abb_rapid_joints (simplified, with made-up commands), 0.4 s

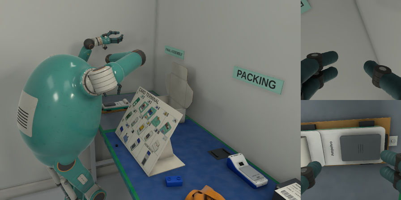R joints 119 12 -88 78 103 -78 -69, 397 156 120, 1 -1 -100, -92 39 -1, 76, tips 0 -47 146, 12 46 147, -12 46 147. L joints 51 43 14 129 -152 60 86, 568 279 492, 95 -19 23, 7 89 46, 33, tips 0 26 146, 12 -24 147, -12 -25 147. Torso joints 450. Base. Camera -538 -1080 659, 68 64 -35, 69 -72 4
T_ROB_R: MoveAbsJ [118.7,12.2,-87.6,78.3,102.6,-77.6,-68.5], v10, fine, tool0;
T_ROB_R: g_MoveTo 75.9;
T_ROB_R: Set_thumb [0.0,-47.1,145.9];
T_ROB_R: Set_index [11.5,45.7,146.9];
T_ROB_R: Set_middle [-11.5,46.1,146.7];
T_ROB_L: MoveAbsJ [50.7,43.5,13.9,129.0,-152.3,59.8,85.6], v10, fine, tool0;
T_ROB_L: g_MoveTo 33.0;
T_ROB_L: Set_thumb [0.0,25.5,145.8];
T_ROB_L: Set_index [11.5,-24.4,146.7];
T_ROB_L: Set_middle [-11.5,-24.7,146.7];
Set_torso [449.7];
Set_base [0.0,0.0,0.0];

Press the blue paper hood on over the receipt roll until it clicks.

T_ROB_R: MoveAbsJ [122.2,6.5,-86.1,85.1,102.9,-76.2,-55.6], v300, fine, tool0;
T_ROB_R: g_MoveTo 76.6;
T_ROB_R: Set_thumb [0.0,-47.4,145.9];
T_ROB_R: Set_index [11.5,46.1,146.9];
T_ROB_R: Set_middle [-11.5,46.5,146.7];
T_ROB_L: MoveAbsJ [50.7,43.5,13.9,129.1,-152.2,59.8,85.6], v10, fine, tool0;
T_ROB_L: g_MoveTo 32.9;
T_ROB_L: Set_thumb [0.0,25.2,145.8];
T_ROB_L: Set_middle [-11.5,-24.3,146.7];
Set_base [0.0,-0.1,0.0];
